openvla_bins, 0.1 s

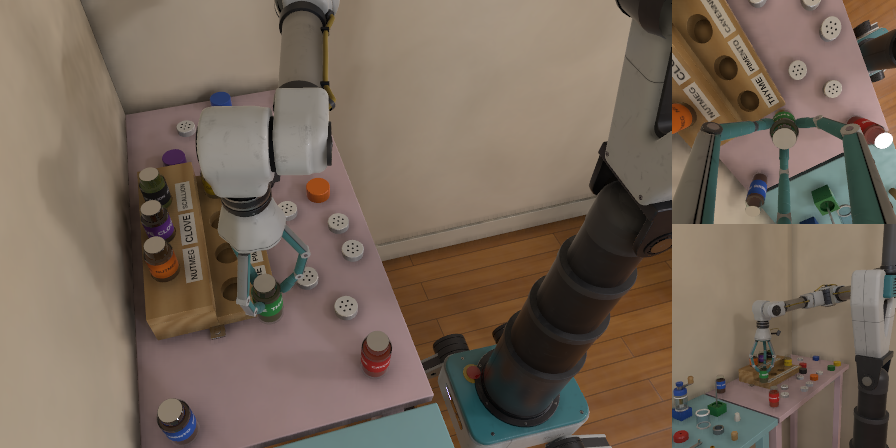R -104 98 799, 1 63 78, 71 55 -45, 37, tips 0 -24 198, 21 13 199, -22 13 198. Base. Camera 796, 0 -62 -79

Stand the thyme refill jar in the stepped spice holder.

117 121 133 127 129 128 33 128 128 128 128 128 128 128 128 128 128 128 128
